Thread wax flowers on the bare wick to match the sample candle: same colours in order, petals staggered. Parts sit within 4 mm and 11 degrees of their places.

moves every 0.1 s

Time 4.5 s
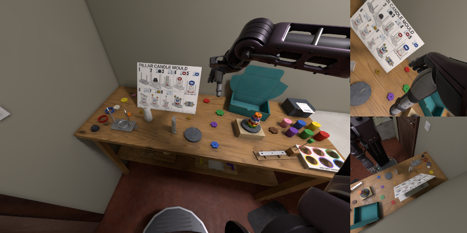C546 R538563350500600500491500600081t513490603i518589604m503590605r489590602l476588586e594521285

R499499499
Rm500499500
Ri498500500m500484499r500491501l500498501
Ri496500500m500463488r500464495l502480506
Ri496500500m501452468r502446473l505455497
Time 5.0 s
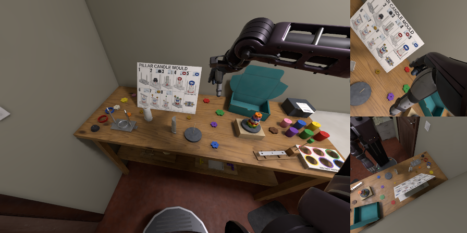C546 R538563350500600500491500600074t513490603i515589604m503563600r489567602l477577590e594521285

Ri497500500m502463463r502455456l506448474
Rm502483472r502478462l504466460
Rl502488467
Rm500499494l500499487
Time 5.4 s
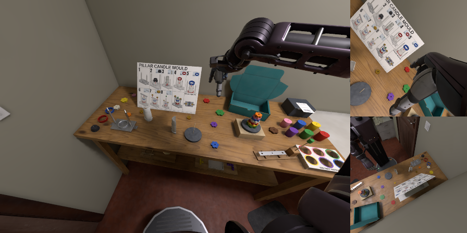C546 R538563350500600500491500600061t513489603i513589604m505537566r491533559l482532553e594521285

Rt500501500i500499500m500500496r500501495l500501495
R501504502500502500500t500512501i500489501r500501496
R505511506500506501500t500509501i500491501
R509519512500512503500t500507501i500492501
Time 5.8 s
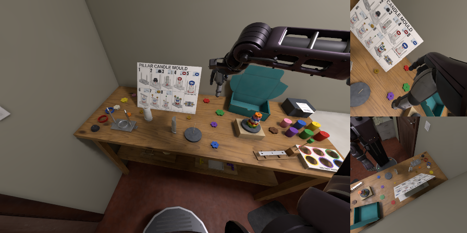C546 R540566352499600500496500600047t513499604i513579605m505537563r491534556l482533550e594522285

R513526517501516505500
R516531520501519505500t500509501i500490501m500500499r500500499
R518533520501520505500t500503500i500498500m500500499r501500500
R516533520501519505500t500510500i500490500m500500499r500500499
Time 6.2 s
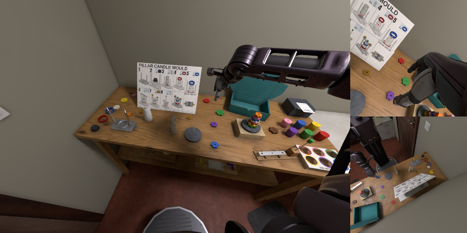C546 R546578360491600502522500597039t513504605i513573606m505537562r492534555l482533550e594527289

R516533519502520505500t500497499i500502499m500500501r500500501
R516532519502520505500t500498500i500503500m500500501e495512511
R517533519503520505500e494512511
R516533519503519504500
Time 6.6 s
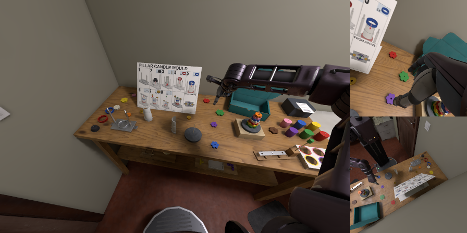C546 R553592369485599508549500587041t513502605i513576606m505537563r492534556l482533550e592533293

R516533519503519504500
R516532519504520504500
R516532519504520504500
R516532519504520503500
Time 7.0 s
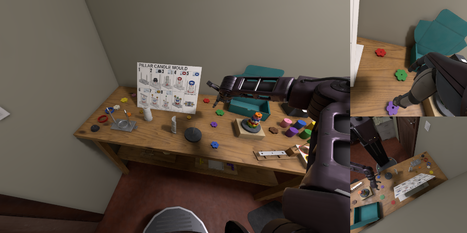C546 R560605377483597516571501571042t513502605i513576606m505537563r492534556l482533550e588540299

R516532519505519503500
R516533519505519503500
R516533519505520503500
R516532519505520502500
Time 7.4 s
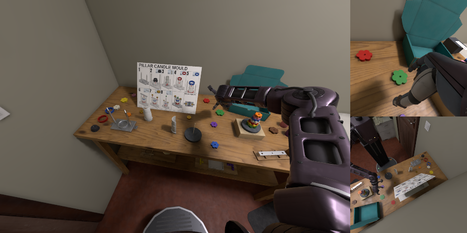C546 R567619386484595527587501549042t513502605i513576606m505537563r492534556l482533550e581550305

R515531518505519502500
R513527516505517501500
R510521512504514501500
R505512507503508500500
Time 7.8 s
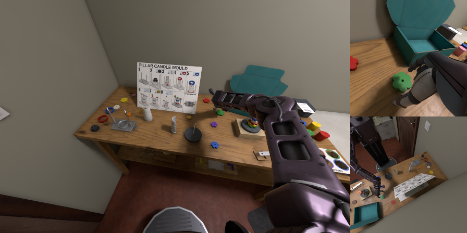C546 R573630392489593535596500529042t513502605i513576606m505537563r492534556l482533550e572560310

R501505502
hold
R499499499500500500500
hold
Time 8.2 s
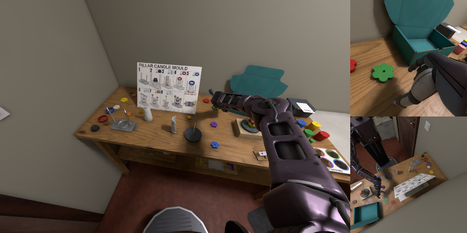C546 R573630393490593536596500527042t513502605i513576606m505537563r492534556l482533550e570562311

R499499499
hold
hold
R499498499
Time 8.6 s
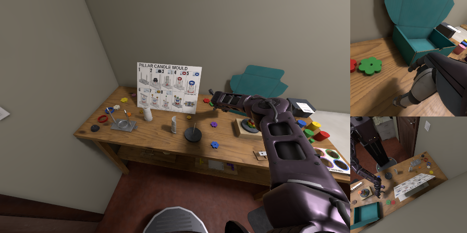C546 R573630393490593536596500527042t513502605i513576606m505537563r492534556l482533550e570562311

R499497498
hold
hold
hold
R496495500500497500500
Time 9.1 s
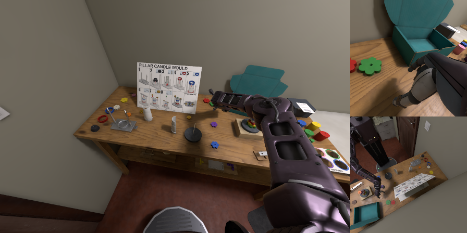C546 R573630393490593536596500527042t513502605i513576606m505537563r492534556l482533550e570561310

R493489500500493500500
R489481500500488500500
R487477500501485500500
R488479499501486500500
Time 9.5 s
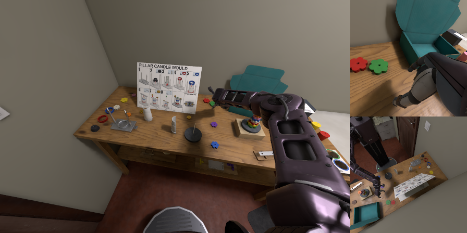C546 R569624393485593534591500541042t513502605i513576606m505537563r492534556l482533550e574557309

R491484499500490500500
R495491499500495500500
hold
hold
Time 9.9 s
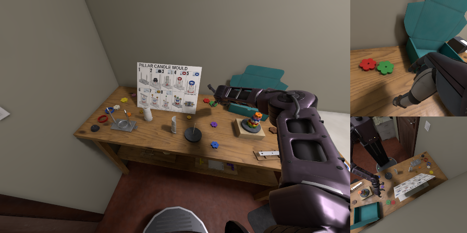C546 R567620393482593533587500550042t513502605i513576606m505537563r492534556l482533550e577554308

hold
B500498501
B499493505
B497485511
B495477517
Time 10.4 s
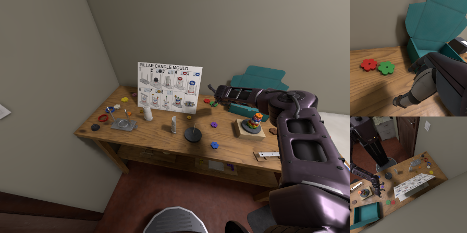C546 R567620393482593533587500549042t513502605i513576606m505537563r492534556l482533550e578554308

B494469523
B493463528
B492456532
B491451535
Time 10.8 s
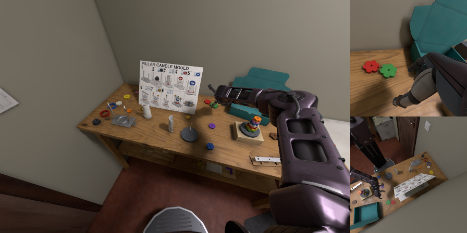C546 R567620393482593533587500549042t513502605i513576606m505537563r492534556l482533550e577554308

B491447539
B490444542
B490441544
B490439545
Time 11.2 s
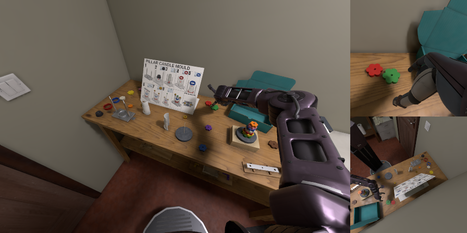C546 R567620393482593533587500549042t513502605i513576606m505537563r492534556l482533550e577554308

B490438545
B490439544
B490442543
B490445541
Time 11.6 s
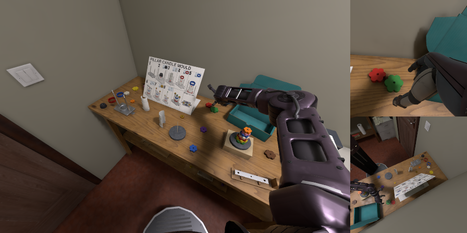C546 R566620393481593533587500549042t513502605i513576606m505537563r492534556l482533550e576554308

B490448539
B491452535
B493457531
B494463527
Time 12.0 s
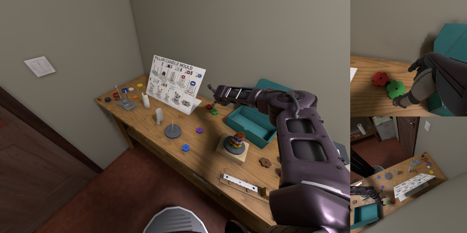C546 R566620393482593533587500549042t513502605i513576606m505537563r492534556l482533550e576554308

B494471522
B495478516
B497486510
B499494505
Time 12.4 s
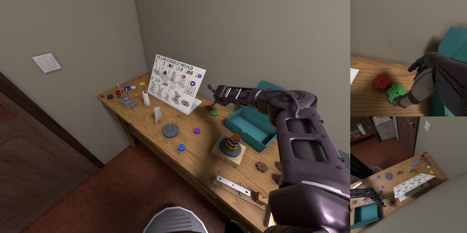C546 R566620393482593533587500549042t513502605i513576606m505537563r492534556l482533550e576554308

hold
hold
hold
hold
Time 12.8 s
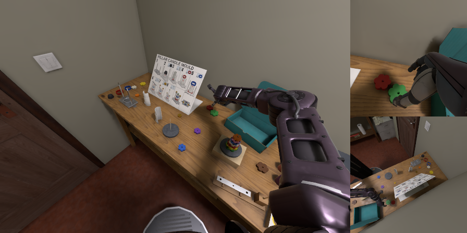C546 R567620393482593533587500549042t513502605i513576606m505537563r492534556l482533550e577554308

hold
hold
hold
R498504499500496500500
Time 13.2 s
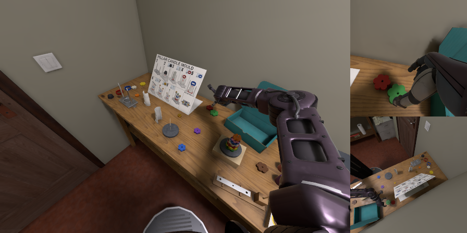C546 R567620393481593533587500550042t513502605i513576606m505537563r492534556l482533550e577554308

R497510498500492500500
R497517498500487500500
R496520498500484500500
R496518498500485500500
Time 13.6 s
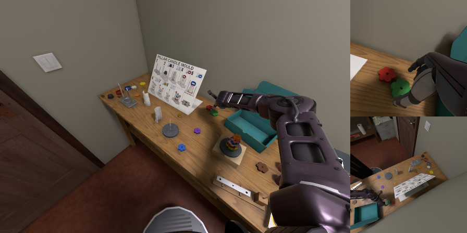C546 R565627393476593528576500565042t513502605i513576606m505537563r492534556l482533550e578557307

R496512498500489500500
R498506498500494500500
hold
hold
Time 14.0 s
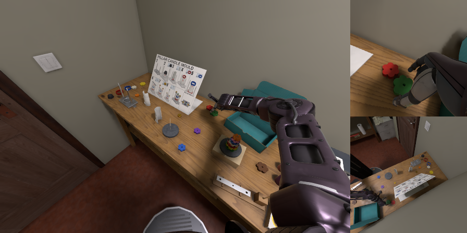C546 R565630392473593526571500571042t513502605i513576606m505537563r492534556l482533550e579559306

R499499499
hold
hold
hold
R498499499
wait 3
R502503502
R505506504
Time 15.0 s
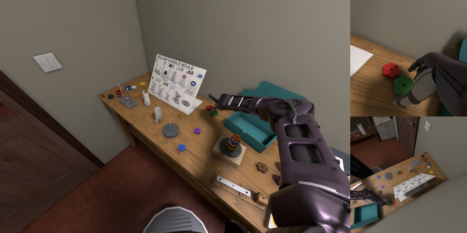C546 R565630393473593526571500571042t513502605i513576606m505537563r492534556l482533550e579560307

R506512504
R505515503501500500500
R503515501
R500511500
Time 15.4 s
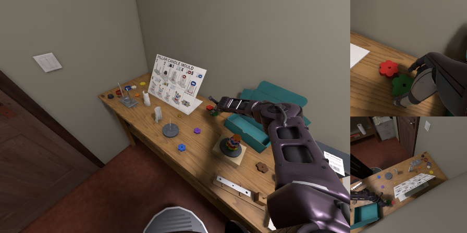C546 R567636394473593527571500571042t513502605i513576606m505537563r492534556l482533550e576564307

R499506499
hold
hold
hold
R499500499
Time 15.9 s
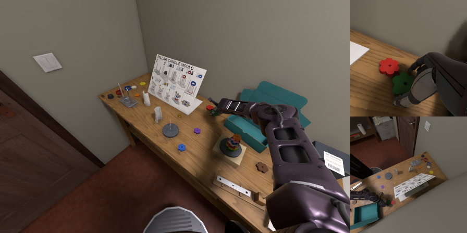C546 R567638395473593527571500571042t513502605i513576606m505537563r492534556l482533550e575566308

R499502498
R499504498499500500500
R499504498
R499503499
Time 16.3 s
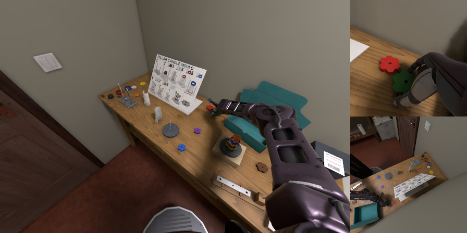C546 R567640394473593526571501571042t513502605i513576606m505537563r492534556l482533550e575567308

R500503499
R499504499
R499504499
R499504499
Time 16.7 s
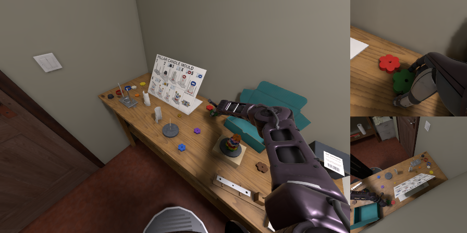C546 R567641395473593526571501571042t513502605i513576606m505537563r492534556l482533550e574568308

R499499499t500504500i500495500m500500499r500500499
Rt500513500i500487500m500500497r500500497l500500498
Rt501521498i501478498l501500498
Rt501520498i501481498m500500497
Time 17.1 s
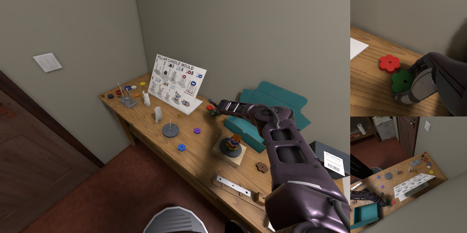C546 R567641394473593526571501571028t514511605i513567606m505537560r492534553l482533548e574568308

Rt500521496i501480496m500500497r500500498l501501498
Rt500521496i501479495r500500498
R498499499t500511498i501488498m500500497r500500498l500500498
R497498499t500511498i501487498r500500498l500500498
